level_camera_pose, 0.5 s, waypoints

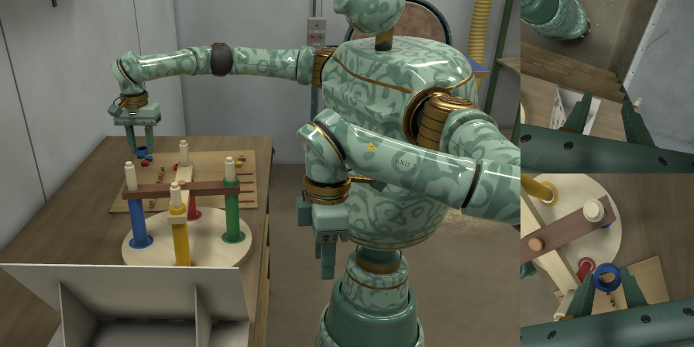R -323 504 1162, 1 100 -1, -99 1 12, 36. L 94 475 627, 1 100 -1, 5 -1 -100, 44. Base. Camera 769, -1 45 89, 100 2 0
R419626541501600499401501512036 L523619407501600499505499400044 B500500500

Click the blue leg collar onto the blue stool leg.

R416619520500600499400500500000 L523619407501600499504499400045
